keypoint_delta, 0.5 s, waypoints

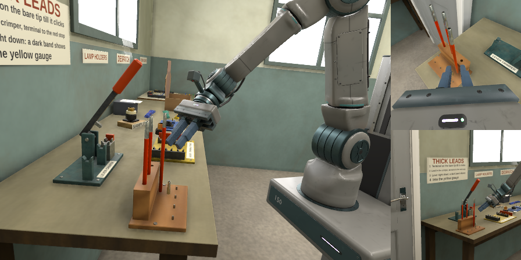R -30 184 561, -49 62 -61, -77 2 63, 20. Base. Camera 312, 2 26 97, 100 -10 0

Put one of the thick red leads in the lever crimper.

R477535469496492495495490494 B500500500
